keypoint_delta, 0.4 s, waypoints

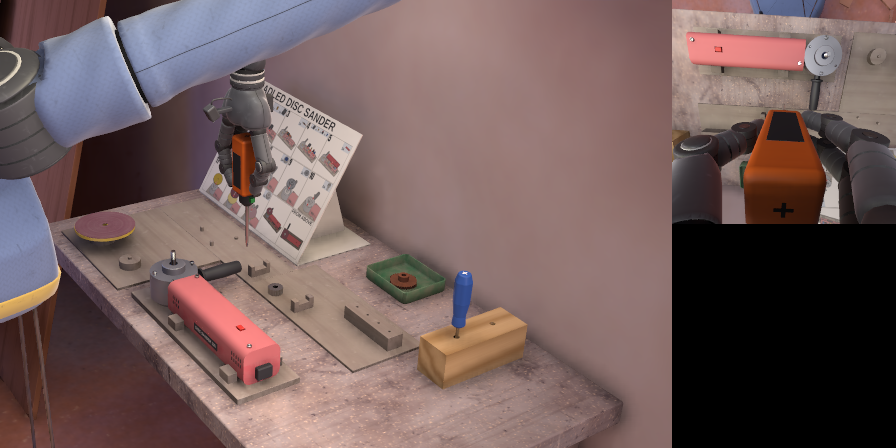R -124 762 1688, 1 100 -1, -57 1 82, 35, tips 0 -30 176, 15 28 178, -15 28 178. Base. Camera 1026, 2 45 89, 100 -5 0

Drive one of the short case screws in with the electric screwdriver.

R399515531490500512507499488t500528488i500476492m500475491 B500500500
